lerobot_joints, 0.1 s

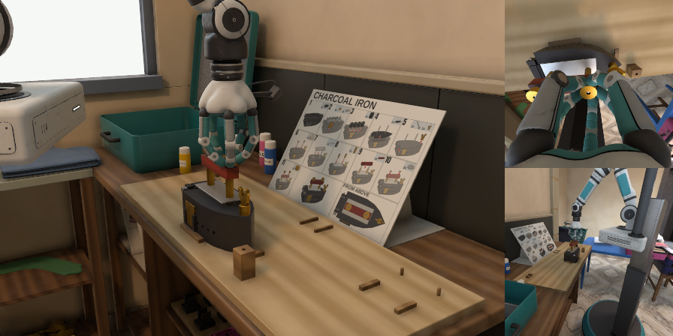R joints -18 18 129 0 33 144, 442 121 188, 0 0 -100, -59 -80 0, 20, tips 0 -18 145, 13 -11 145, 11 13 145, -4 17 145, -18 -2 146. Torso joints 768. Base. Camera 398 -746 428, 10 95 -29, 99 -10 -1
{"j1.pos": -17.6, "j2.pos": 18.1, "j3.pos": 129.0, "j4.pos": -0.4, "j5.pos": 32.9, "j6.pos": 144.3, "grip.pos": 12, "thumb_x.pos": 0.0, "thumb_y.pos": -18.1, "thumb_z.pos": 145.3, "index_x.pos": 13.2, "index_y.pos": -11.4, "index_z.pos": 145.0, "middle_x.pos": 11.4, "middle_y.pos": 13.0, "middle_z.pos": 145.4, "ring_x.pos": -3.8, "ring_y.pos": 17.5, "ring_z.pos": 145.1, "little_x.pos": -18.4, "little_y.pos": -2.1, "little_z.pos": 145.7, "t1.pos": 768.2, "forward.pos": 0.0, "left.pos": 0.0, "turn_left.pos": 0.0}

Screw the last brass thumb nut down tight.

{"j1.pos": -17.7, "j2.pos": 18.1, "j3.pos": 129.0, "j4.pos": -0.5, "j5.pos": 33.0, "j6.pos": 138.8, "grip.pos": 3, "thumb_x.pos": 1.0, "thumb_y.pos": -1.2, "thumb_z.pos": 135.3, "index_x.pos": 0.2, "index_y.pos": 13.6, "index_z.pos": 131.0, "middle_x.pos": -9.7, "middle_y.pos": -0.7, "middle_z.pos": 130.0, "ring_x.pos": -6.8, "ring_y.pos": -12.5, "ring_z.pos": 129.1, "little_x.pos": 9.5, "little_y.pos": -10.3, "little_z.pos": 129.7, "t1.pos": 768.4, "forward.pos": 0.1, "left.pos": 0.0, "turn_left.pos": 0.0}
